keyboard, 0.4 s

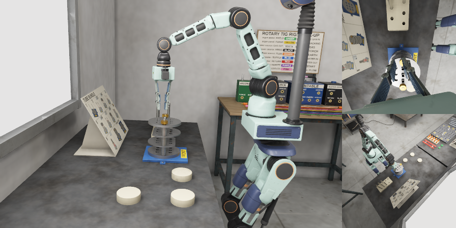R -31 286 1380, 0 100 -1, 97 0 23, 22. Base. Camera 1360, 1 23 97, 100 -4 0

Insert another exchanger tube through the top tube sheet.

> a13 f3 w93 q13
